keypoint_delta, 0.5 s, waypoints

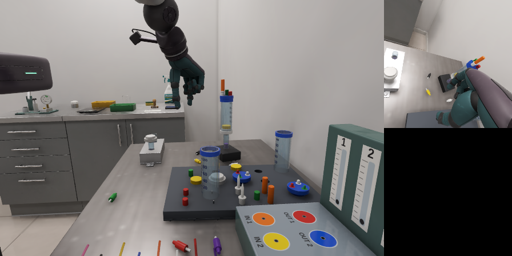R -25 76 635, -1 100 0, 48 0 88, 34, tips 14 13 125, 15 81 125, 6 43 74, -10 40 66, -22 39 60. Base. Camera 290, -1 23 97, 100 3 0

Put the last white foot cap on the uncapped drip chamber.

R573508403519500492482498514t500500500i500500500m500500500r500500500l500500500 B500500500
